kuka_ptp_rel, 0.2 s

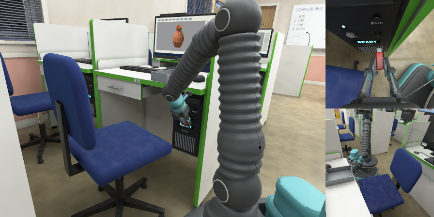R joints 73 6 129 -57 41 105, 73 -466 584, -43 -44 -79, -71 71 0, 18. Torso joints 138. Camera 335 396 954, -16 -93 -32, -99 15 4

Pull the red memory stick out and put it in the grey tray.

PTP_REL {A1 -0.53, A2 -0.71, A3 -0.85, A4 1.58, A5 1.18, A6 -1.63}
GRIP(0.0)
